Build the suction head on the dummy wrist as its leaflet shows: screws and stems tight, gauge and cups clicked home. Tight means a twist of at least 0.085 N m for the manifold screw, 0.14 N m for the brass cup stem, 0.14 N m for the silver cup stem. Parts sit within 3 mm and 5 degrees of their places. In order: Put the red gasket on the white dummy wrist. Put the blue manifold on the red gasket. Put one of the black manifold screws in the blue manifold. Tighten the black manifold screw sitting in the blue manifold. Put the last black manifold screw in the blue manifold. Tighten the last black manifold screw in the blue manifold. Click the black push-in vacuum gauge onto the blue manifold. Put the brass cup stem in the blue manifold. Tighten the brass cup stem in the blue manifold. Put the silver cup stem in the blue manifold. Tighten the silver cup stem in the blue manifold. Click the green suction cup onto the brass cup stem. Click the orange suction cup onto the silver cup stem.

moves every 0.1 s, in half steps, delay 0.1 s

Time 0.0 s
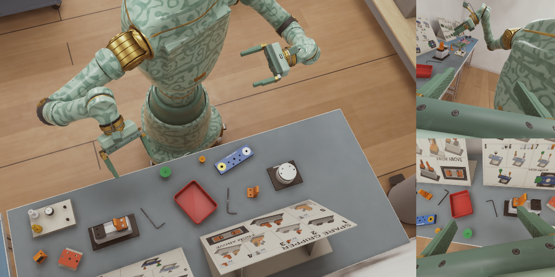C566 R460786354538573443421493439110e388795402 L547785442406507466466491593110e595821520

hold
R499496502 L499496502
R499486502e495482503 L499486502e508476507
R499472502e492464506 L498472501e513454512
R498458501e490452505 L499460502e510442514
R498450501e491444503 L499450502e508440509
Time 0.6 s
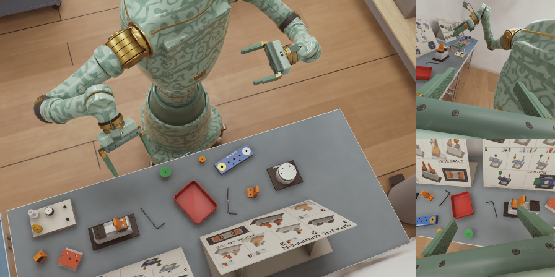C566 R460781354538573443421493439110e387791403 L547781442406507466466491594110e596817521

R499442502e492438500 L499442502e509436505
R499448502e493444502 L500450500e506440506
R500454500e493448502 L500454500e503444505
R500456500e495452503 L499456502e501448504
R500456500e495452503 L500456500e501448504
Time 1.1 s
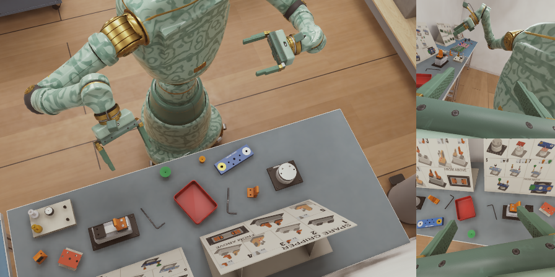C566 R460768354538573443421493439110e385776403 L547767442406507466466491594110e598801523

R500458500e494454505 L500458500e501448504
R500458500e494454505 L500458500e501450504
R499458502e497456503 L500460500e501452504
R499458502e498456501 L500458500e501452504
R500460500e498456501 L500458500e501452504
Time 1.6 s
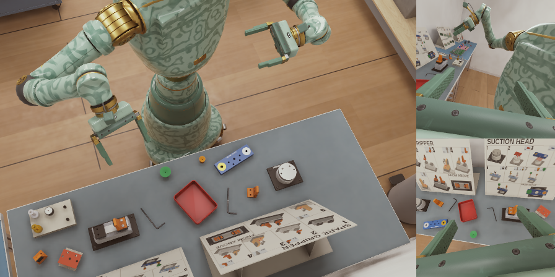C566 R460756355538573443421493439110e384763403 L547756442406507466466491593110e598787524

R500460500e497456503 L500460500e501452504
R500460500e497456503 L500460500e501450504
R500464500e497460503 L500464500e500450506
R500476500e498470506 L500476500e500458508
R500488500 L500488500e500478506
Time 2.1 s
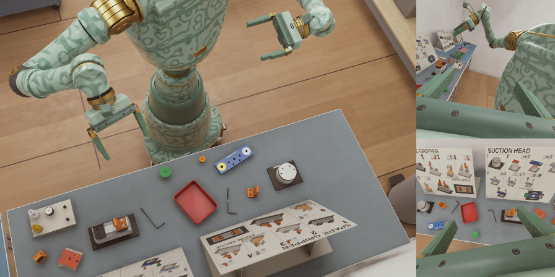C566 R460746354538573443421493439110e383751404 L547746442406507466466491593110e598774525

hold
hold
hold
L499498502
hold
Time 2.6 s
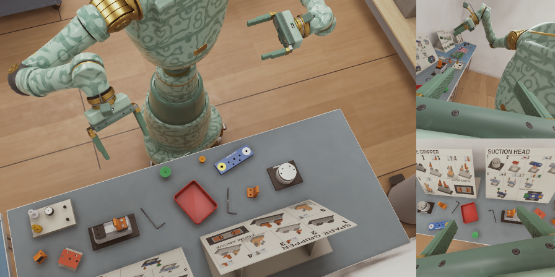C566 R460746354538573443421493439110e383749404 L547745442406507466466491593110e598771526

B502499498
B506496492
B511492486
B516488480
B520485474
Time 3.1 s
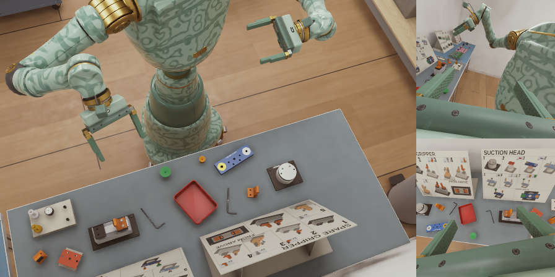C566 R456745351536573442420493441110e382749403 L546745436405507469468491594110e599771520

B523482469
B527479466
B529477463
B530476460
B531476459
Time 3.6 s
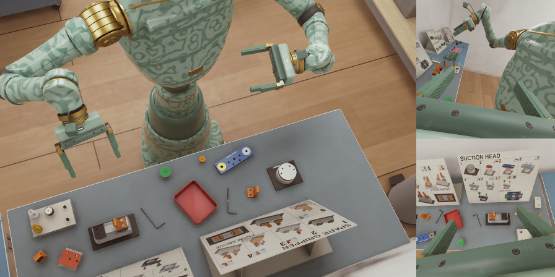C566 R439746338529573438413493451110e372749399 L539745411402507481480491598110e602771490

B531476460
B530477461
B528479464
B526481467
B522483472
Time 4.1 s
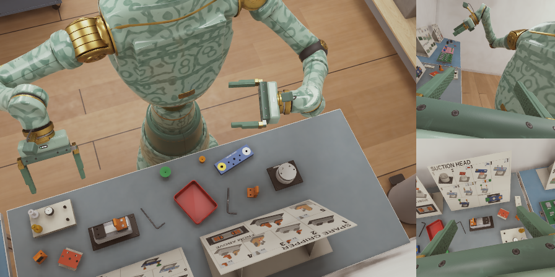C566 R416746325519573434406493466110e358749396 L526745382400507496496491599110e600771447

R501498502 B518486477
B514490483
B509494489
hold
hold
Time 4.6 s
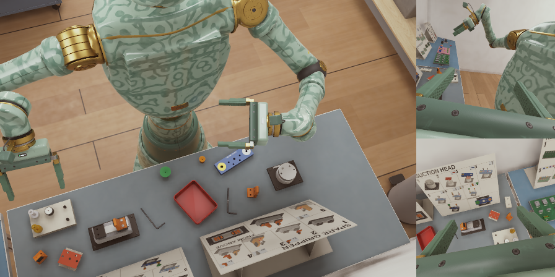C566 R407746321515573433405493471110e354749395 L520745372400507502501491600110e597771433

hold
hold
hold
R497518503504504499469
R493540508509506499500
